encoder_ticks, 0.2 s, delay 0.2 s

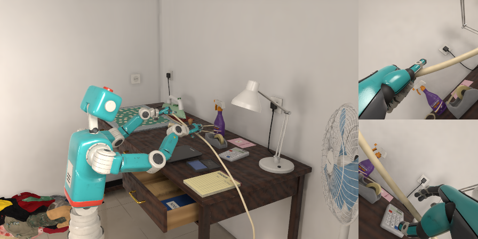R joints 83 4 -40 62 7 -46 47, 591 -9 297, 67 25 -70, 73 -4 68, 44, tips 10 4 82, 15 58 83, 4 58 82, -6 27 44, -14 26 40. L joints 76 32 -22 74 49 -39 3, 571 191 340, 76 -25 -60, -60 7 -80, 0, tips 43 -52 64, 15 -30 37, 3 -28 32, -8 -27 30, -19 -24 30. Torso joints 178. Camera -281 -1344 832, 48 83 -28, 87 -50 0
2994,2096,1588,2754,2124,1527,2581,44,10,4,82,15,58,83,4,58,82,-6,27,44,-14,26,40,2914,2416,1796,2893,2603,1605,2080,0,43,-52,64,15,-30,37,3,-28,32,-8,-27,30,-19,-24,30,178

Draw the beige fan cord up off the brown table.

2973,2099,1587,2775,2108,1525,2591,32,10,11,82,15,52,82,4,53,82,-6,27,44,-14,26,40,2914,2416,1796,2893,2602,1604,2080,0,30,-58,65,15,-31,36,3,-29,32,-8,-29,31,-19,-26,29,178
